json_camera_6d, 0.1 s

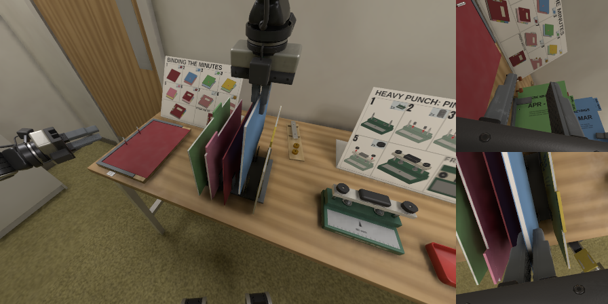R 69 -101 360, 5 61 79, 94 24 -25, 5. L -420 -58 507, 66 -45 60, 41 -45 -79, 36. Base. Camera 492, 0 -71 -71
{"right": {"position": [0.069, -0.101, 0.360], "rotation": [0.341, -0.756, 0.558, 0.939, 0.243, -0.245], "gripper": 0.005}, "left": {"position": [-0.420, -0.058, 0.507], "rotation": [-0.632, -0.767, 0.108, 0.414, -0.452, -0.790], "gripper": 0.036}, "base": [0.000, 0.000, 0.000]}

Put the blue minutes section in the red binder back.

{"right": {"position": [0.062, -0.130, 0.303], "rotation": [0.341, -0.760, 0.554, 0.939, 0.244, -0.244], "gripper": 0.000}, "left": {"position": [-0.397, -0.049, 0.476], "rotation": [-0.721, -0.647, 0.249, 0.149, -0.496, -0.856], "gripper": 0.036}, "base": [0.000, 0.000, 0.000]}
